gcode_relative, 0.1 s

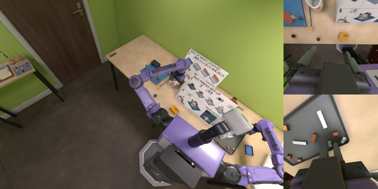R 557 -352 51, -1 0 -100, 92 -38 -1, 21. L 369 330 309, 0 0 -100, -26 -97 0, 94. Base. Camera -278 152 1145, 40 31 -86, 67 -74 5

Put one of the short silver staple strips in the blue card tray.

T1 G91 G1 X0.0 Y0.0 Z0.4
